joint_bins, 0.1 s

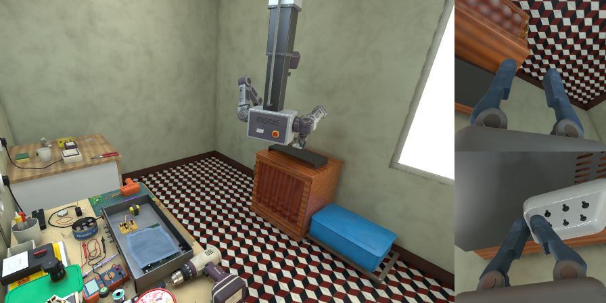R joints 106 10 47 82 52 -9 -1, 469 -135 68, 19 -6 -98, 28 96 -1, 1. L joints 161 19 12 136 24 -26 -6, 290 235 191, 0 0 -100, 0 100 0, 32. Torso joints 387. Base. Camera -1490 -533 758, 80 47 -38, 52 -85 4

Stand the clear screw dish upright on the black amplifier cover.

124 126 126 125 126 129 128 0 128 128 128 128 128 128 128 113 128 128 128 128
